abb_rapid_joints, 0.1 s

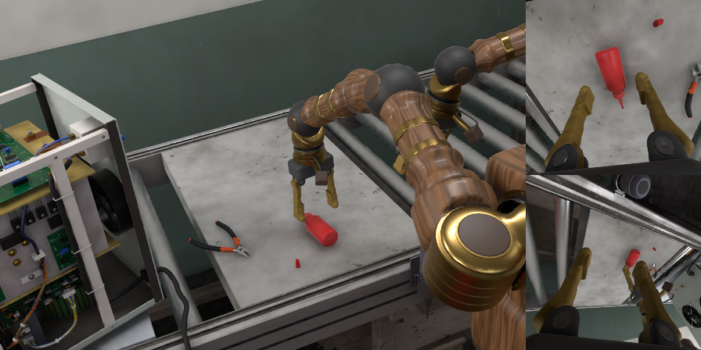R joints 112 14 74 96 103 61 -107, 465 45 197, 16 25 -95, -13 96 24, 68. L joints 111 -15 -24 60 33 -60 -8, 589 217 75, -6 0 -100, -11 99 0, 68. Torso joints 328. Camera -462 639 876, 81 -24 -53, -35 -93 -11
T_ROB_R: MoveAbsJ [111.9,13.6,73.5,96.0,103.2,61.0,-106.9], vmax, fine, tool0;
T_ROB_R: g_MoveTo 68.0;
T_ROB_L: MoveAbsJ [110.8,-15.1,-24.2,60.1,33.1,-60.1,-7.9], vmax, fine, tool0;
T_ROB_L: g_MoveTo 68.0;
Set_torso [327.8];

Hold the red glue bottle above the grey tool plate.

T_ROB_L: MoveAbsJ [109.1,-14.9,-24.0,59.6,33.2,-58.9,-7.7], vmax, fine, tool0;
